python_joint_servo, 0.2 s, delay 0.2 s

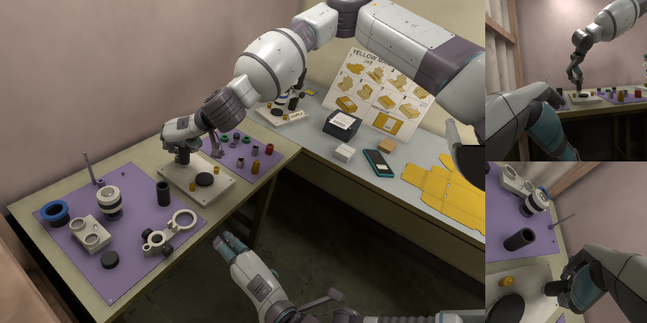R joints 132 41 -124 113 39 -66 63, 766 -194 97, 16 -46 -88, 94 33 0, 26, tips 22 35 153, 33 81 154, 9 83 154. L joints 1 12 -12 141 28 -42 9, 458 18 30, 32 -60 -74, -89 9 -46, 119, tips 21 14 152, 30 -130 154, 6 -130 154. Torso joints 420. Base. Camera 402 366 636, 22 -72 -65, -91 -39 13
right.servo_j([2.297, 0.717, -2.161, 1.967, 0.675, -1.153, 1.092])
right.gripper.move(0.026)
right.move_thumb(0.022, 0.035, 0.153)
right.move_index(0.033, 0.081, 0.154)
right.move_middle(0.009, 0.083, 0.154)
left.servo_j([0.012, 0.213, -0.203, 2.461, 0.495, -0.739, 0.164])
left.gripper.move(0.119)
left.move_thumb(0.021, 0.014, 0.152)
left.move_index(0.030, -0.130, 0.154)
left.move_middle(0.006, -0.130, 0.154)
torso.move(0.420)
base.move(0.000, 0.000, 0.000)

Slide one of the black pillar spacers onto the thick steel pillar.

right.servo_j([2.257, 0.711, -2.165, 1.950, 0.635, -1.145, 1.113])
right.gripper.move(0.012)
right.move_thumb(0.022, 0.052, 0.149)
right.move_index(0.032, 0.073, 0.152)
right.move_middle(0.009, 0.073, 0.151)
left.servo_j([0.011, 0.214, -0.204, 2.459, 0.496, -0.735, 0.163])
left.move_thumb(0.021, 0.013, 0.152)
torso.move(0.421)
